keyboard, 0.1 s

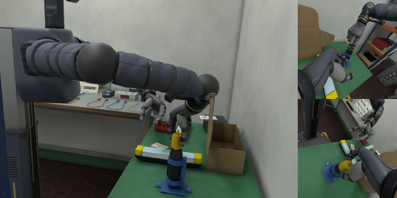R 110 331 799, 0 100 0, -39 0 92, 44, tips 15 17 124, 24 76 126, 6 77 125, -10 41 62, -22 40 55. L 16 319 941, -35 58 -74, -90 0 43, 24, tips 15 -20 124, 15 -74 126, 6 -43 74, -10 -40 66, -21 -39 59. Base. Camera 516, 1 24 97, 100 -5 0

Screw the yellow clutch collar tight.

R> q13 x1 ring 0 0 1
